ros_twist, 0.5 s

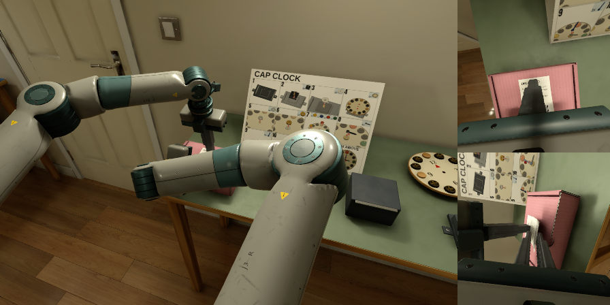R 680 20 98, 85 2 -52, -52 -1 -85, 13. L 756 23 84, 16 0 -99, 4 -100 0, 0. Base. Camera 166 -305 644, 69 31 -65, 37 -93 -4

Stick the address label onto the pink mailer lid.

right_twist: {linear: {x: -0.058, y: -0.139, z: 0.061}, angular: {x: 0.00, y: 0.00, z: 0.00}}
right_gripper: {position: 0.037}
left_twist: {linear: {x: -0.032, y: -0.001, z: 0.036}, angular: {x: 0.00, y: 0.00, z: 0.00}}
left_gripper: {position: 0.000}
cmd_vel: {linear: {x: 0.000, y: 0.000}, angular: {z: 0.000}}
